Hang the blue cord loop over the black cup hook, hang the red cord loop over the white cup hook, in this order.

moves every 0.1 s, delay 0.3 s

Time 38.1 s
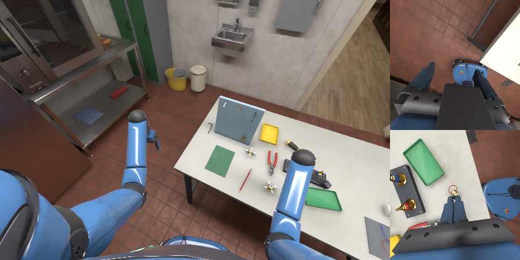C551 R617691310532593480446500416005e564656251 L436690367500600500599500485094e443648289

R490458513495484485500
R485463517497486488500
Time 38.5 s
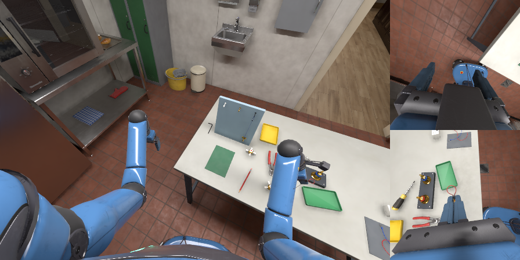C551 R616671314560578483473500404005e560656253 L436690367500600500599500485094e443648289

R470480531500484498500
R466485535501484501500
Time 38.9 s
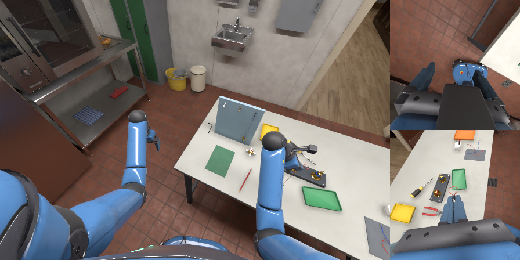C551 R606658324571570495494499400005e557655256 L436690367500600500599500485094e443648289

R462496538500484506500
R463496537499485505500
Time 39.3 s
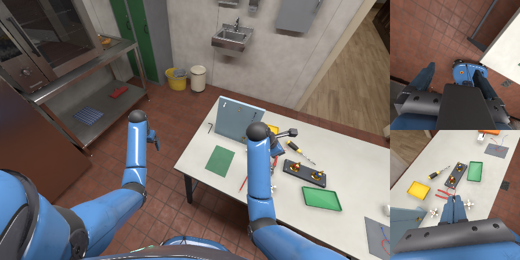C551 R590654340566574513519500402005e553653263 L436690367500600500599500485094e443648289

R466497534500485501500
R467497534500485501500
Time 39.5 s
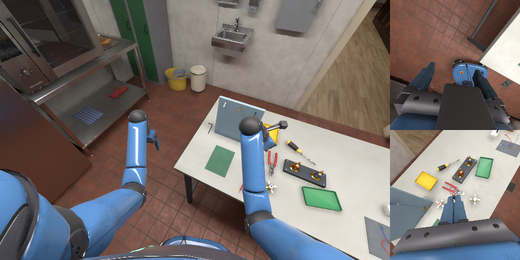C551 R582653349563576519530499405005e551651268 L436690367500600500599500485094e443648289

R468497533501485501500
R468497532501485501500
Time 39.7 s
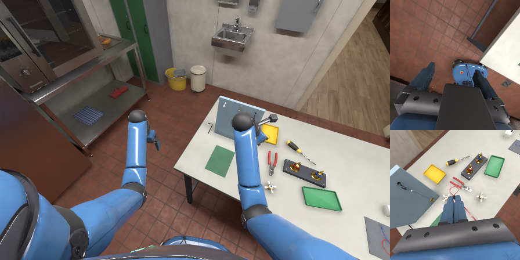C551 R574652356559576526541499409005e548649272 L436690367500600500599500485094e443648289

R469497532500485500500
R469496532500486500500
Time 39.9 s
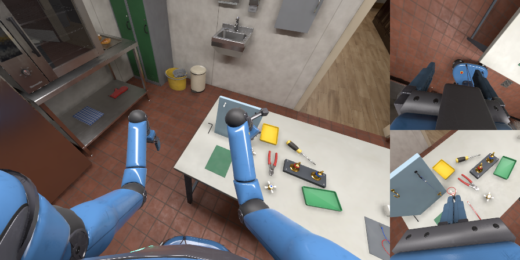C551 R566652364556577532551499414005e546647276 L436690367500600500599500485094e443648289

R469497532501486501500
R470497532501485501500
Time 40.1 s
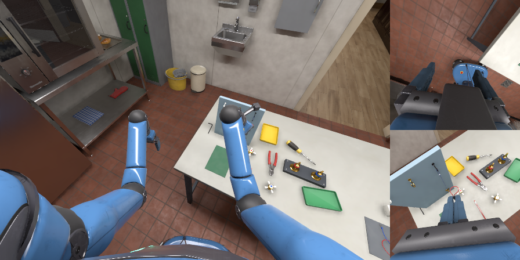C551 R559651371551577538561499421005e544645279 L436690367500600500599500485094e443648289

R471497531500486501500
R473497528500487500500
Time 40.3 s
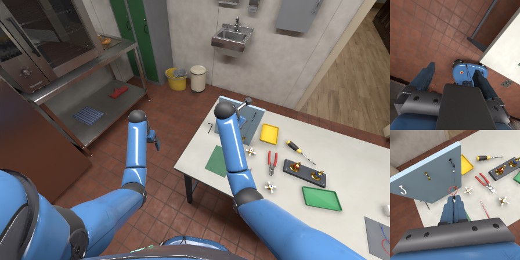C551 R552650378547577544569499427005e541642282 L436690367500600500599500485094e443648289

R477497524501488500500
R481498521501490501500
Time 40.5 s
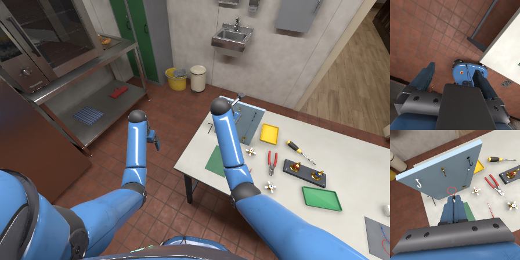C551 R545650386542577549577499436005e539639286 L436690367500600500599500485094e443648289

R484498517500492501500
R488498513500494500500
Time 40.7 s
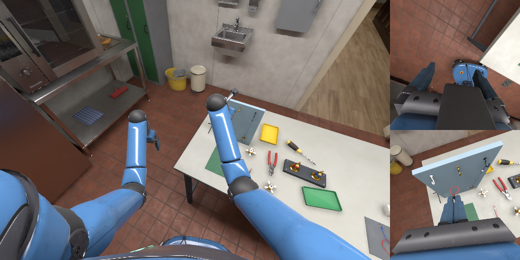C551 R539649392537577552582499443005e537636289 L436690367500600500599500485094e443648289

R491499510501496500500
R494500505
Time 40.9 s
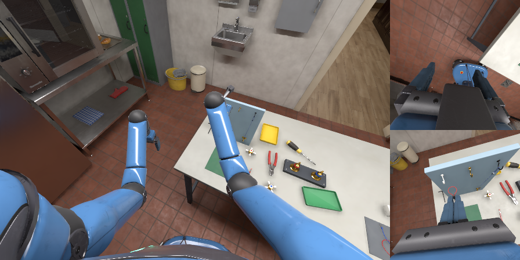C551 R535649396533577555586500449005e536633292 L436690367500600500599500485094e443648289

R498499502500499500500
R500499500
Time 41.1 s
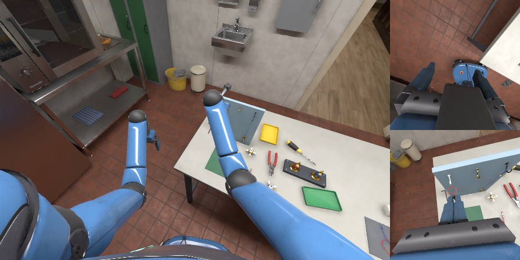C551 R533649399531577556588499453005e535631293 L436690367500600500599500485094e443648289

hold
hold
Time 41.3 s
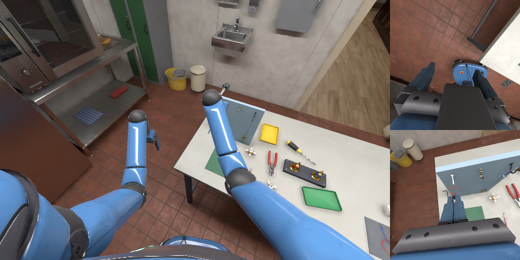C551 R531649400530577557589500454005e535631294 L436690367500600500599500485094e443648289

hold
hold
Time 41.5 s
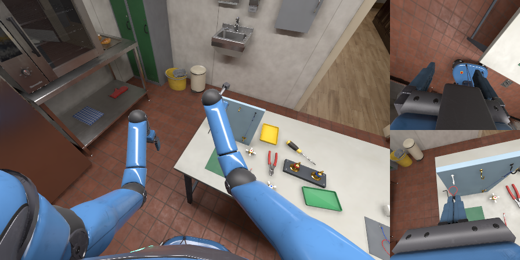C551 R531649400530577557589500454005e535631294 L436690367500600500599500485094e443648289

hold
hold
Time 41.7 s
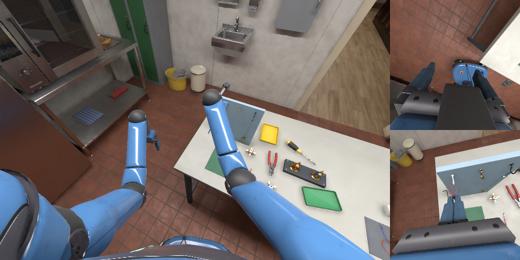C551 R531649400530577557589500454005e535631294 L436690367500600500599500485094e443648289

hold
R501500500
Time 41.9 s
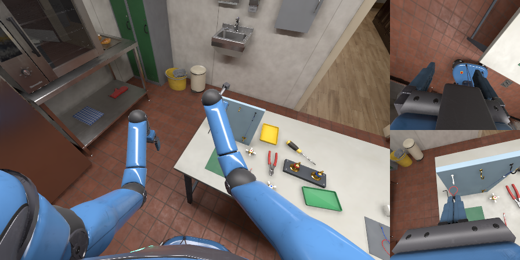C551 R532649400530577557589500454005e535631294 L436690367500600500599500485094e443648289

R503501504
R506503509
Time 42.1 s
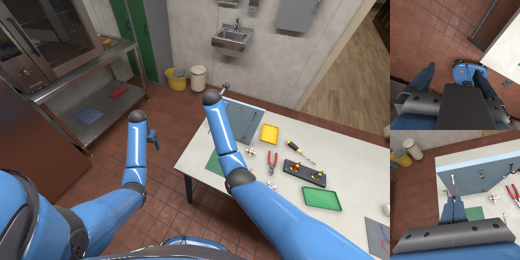C551 R532649400530577557589500454005e535631294 L436690367500600500599500485094e443648289

R508504514
R509506516500499501500
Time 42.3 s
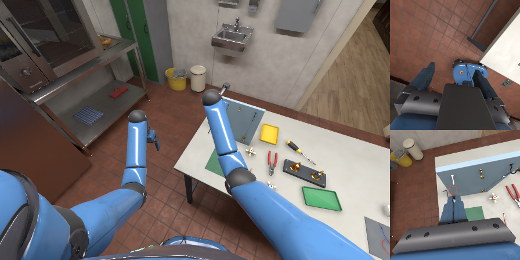C551 R532649400530577557589500454005e535631294 L436690367500600500599500485094e443648289

R507508512
R504510506
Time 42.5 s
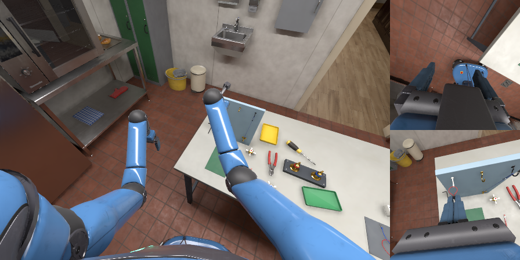C551 R533650403530577557589500454005e536630296 L436690367500600500599500485094e443648289

R502512502
R501512500
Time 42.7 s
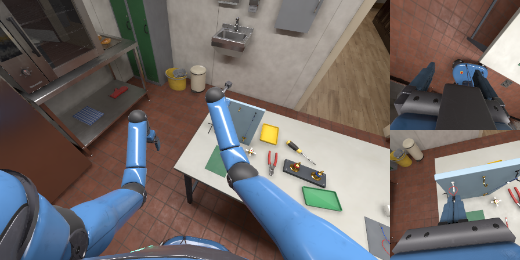C551 R535651406529577557589500455005e537627298 L436690367500600500599500485094e443648289

R501513501
R502515504
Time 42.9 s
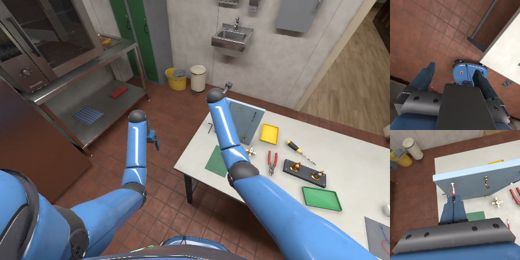C551 R536654407529577557589500455005e537627298 L436690367500600500599500485094e443648289

R503515505
R503514505
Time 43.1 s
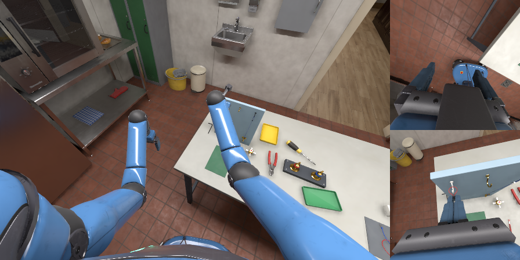C551 R536657408529577557589500455005e537627298 L436690367500600500599500485094e443648289

R502512504
R500510502
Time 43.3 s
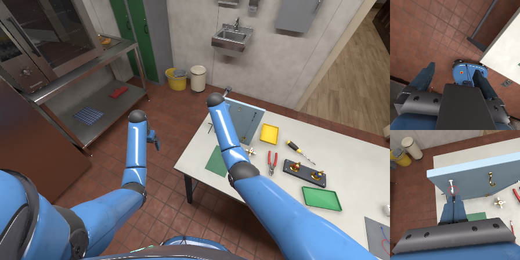C551 R537660409529577557589500455005e538627298 L436690367500600500599500485094e443648289

R500505500
hold
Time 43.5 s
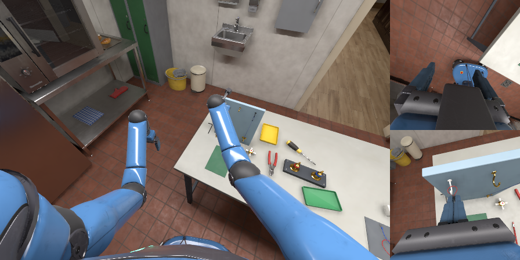C551 R537664410529577557589500455005e538627299 L436690367500600500599500485094e443648289

hold
hold
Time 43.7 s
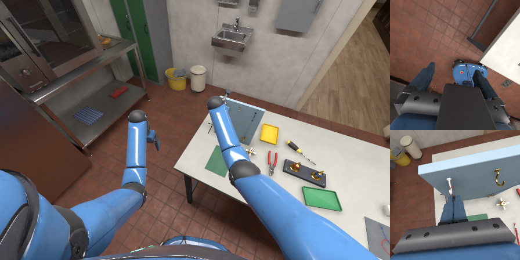C551 R537666410529577557589500455005e538626299 L436690367500600500599500485094e443648289

hold
hold
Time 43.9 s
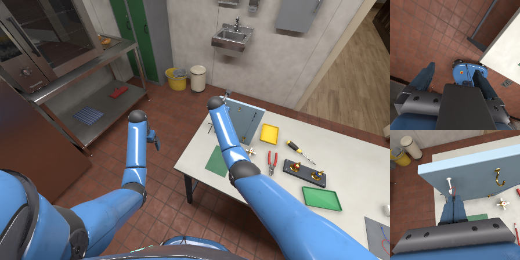C551 R537666410529577557589500455005e538626299 L436690367500600500599500485094e443648289

hold
R499500499500500500519
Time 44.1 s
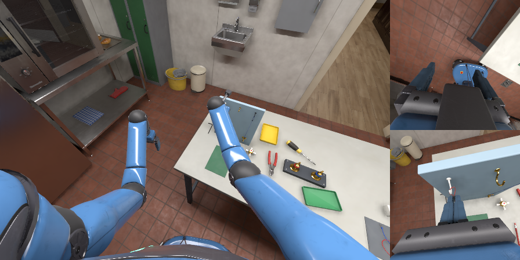C551 R537666410529577557589500455005e538626299 L436690367500600500599500485094e443648289

hold
hold
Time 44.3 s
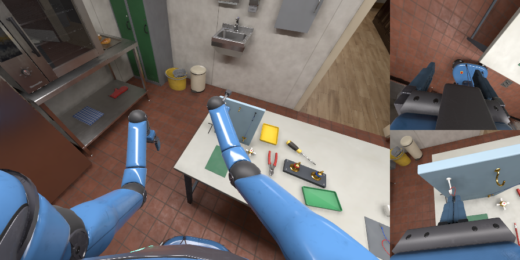C551 R537666410529577557589500455005e538626299 L436690367500600500599500485094e443648289

hold
hold
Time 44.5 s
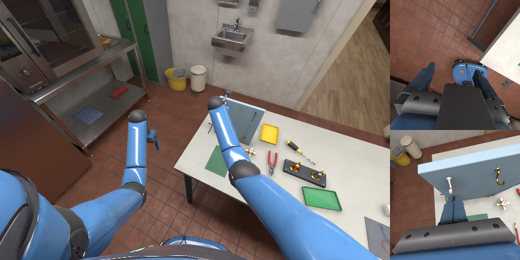C551 R537666410529577557589500455005e538627299 L436690367500600500599500485094e443648289

hold
R499499498
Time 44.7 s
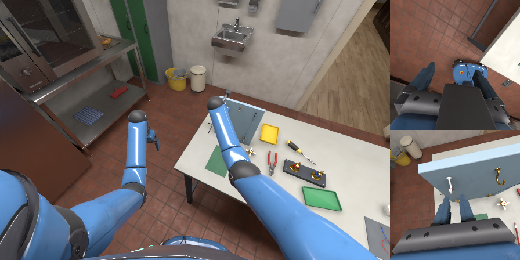C551 R537666410529577557589500455024e538627299 L436690367500600500599500485094e443648289

R497498493
R494496486501500500500
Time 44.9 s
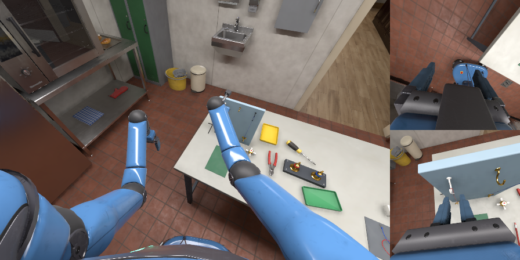C551 R537666410529577557589500455024e538627299 L436690367500600500599500485094e443648289

R490493480502500499500
R488488477504500498500
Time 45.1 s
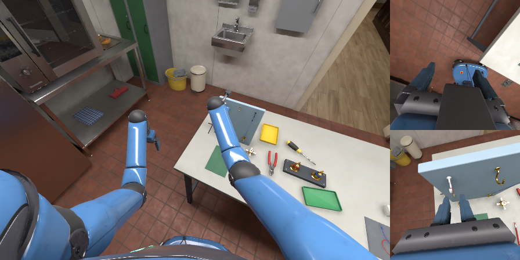C551 R537666409529577557589500455024e538627298 L436690367500600500599500485094e443648289

R486481474507501496500
R486476473510501494500
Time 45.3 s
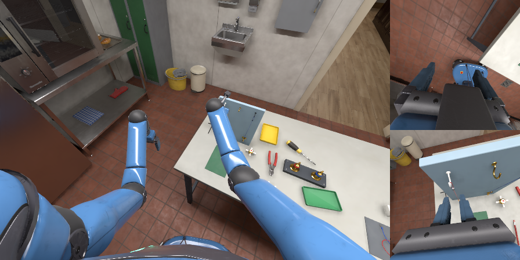C551 R535665406529576558589501455024e538630296 L436690367500600500599500485094e443648289

R487475474510500494500
R489478478509500495500
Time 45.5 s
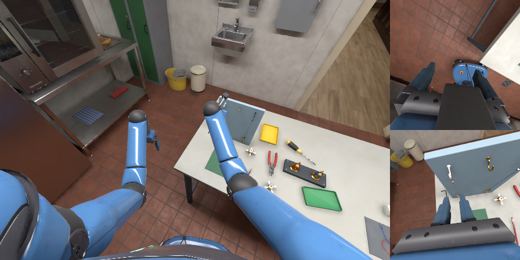C551 R532661400530573561589501455024e537634291 L436690367500600500599500485094e443648289

R492485485507500497500
R495491492504500498500
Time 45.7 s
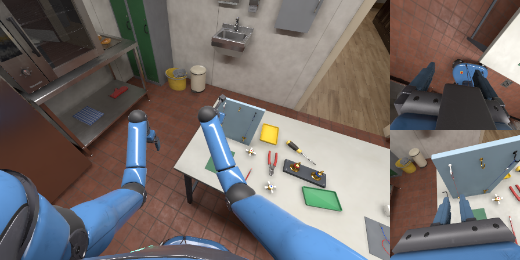C551 R529656394534567566589500455024e535639285 L436690367500600500599500485094e443648289

R498496497
hold
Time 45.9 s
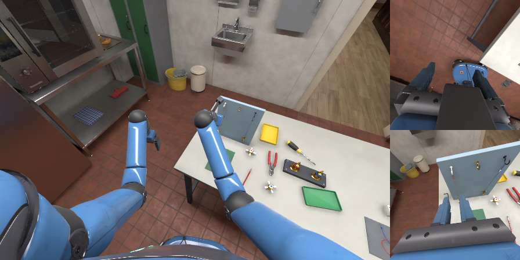C551 R527651390535561571589500455024e534642280 L436690367500600500599500485094e443648289

hold
hold
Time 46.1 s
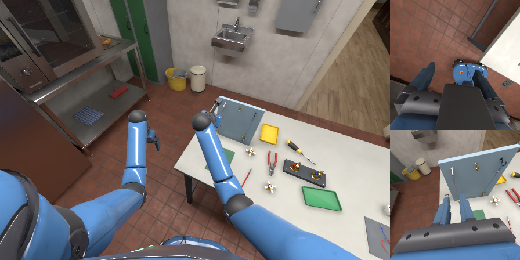C551 R526650388536559572589500455024e534644278 L436690367500600500599500485094e443648289

hold
hold
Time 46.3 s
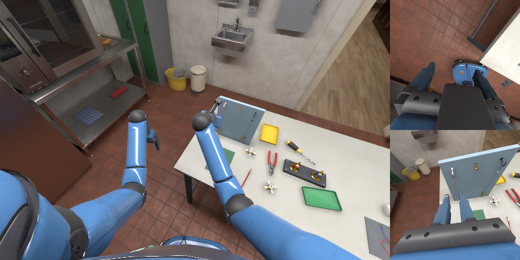C551 R526650388536559572589500455024e534644277 L436690367500600500599500485094e443648289

hold
hold
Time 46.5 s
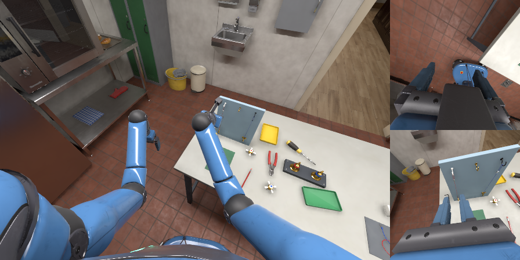C551 R526650388536559572589500455024e534643277 L436690367500600500599500485094e443648289

hold
hold
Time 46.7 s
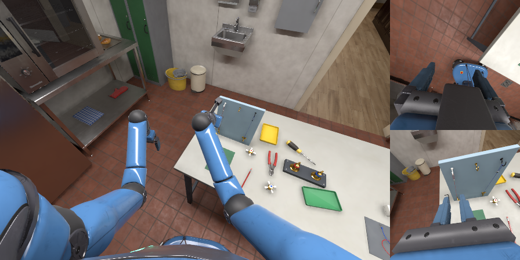C551 R526650388536559572589500455024e534644277 L436690367500600500599500485094e443648289

hold
hold
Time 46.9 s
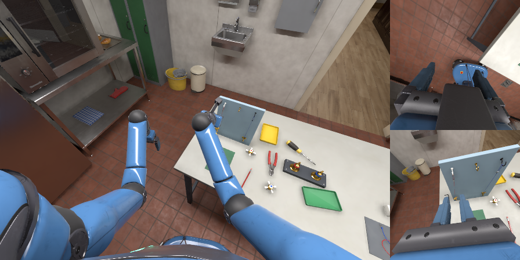C551 R526650388536559572589500455024e534643277 L436690367500600500599500485094e443648289

hold
hold
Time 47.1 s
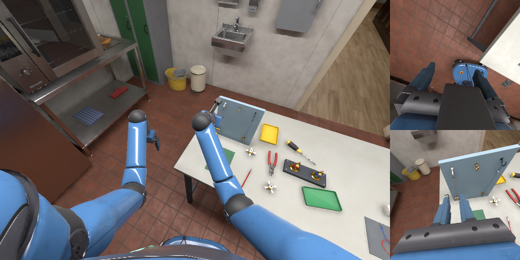C551 R526650388536559572589500455024e534643277 L436690367500600500599500485094e443648289

hold
hold
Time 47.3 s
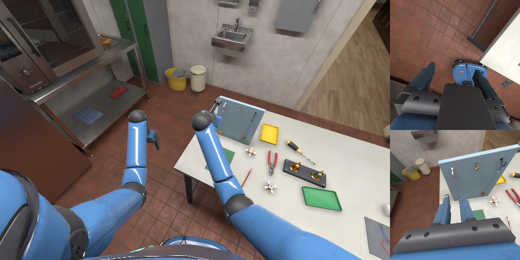C551 R526650388536559572589500455024e534643277 L436690367500600500599500485094e443648289

hold
hold
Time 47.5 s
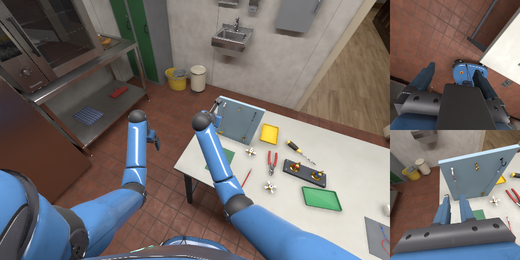C551 R526650388536559572589500455024e534643277 L436690367500600500599500485094e443648289

hold
hold
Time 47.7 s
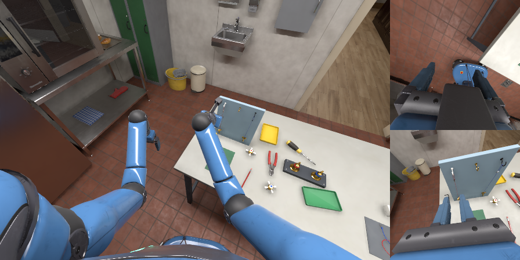C551 R526650388536559572589500455024e534643277 L436690367500600500599500485094e443648289

hold
hold
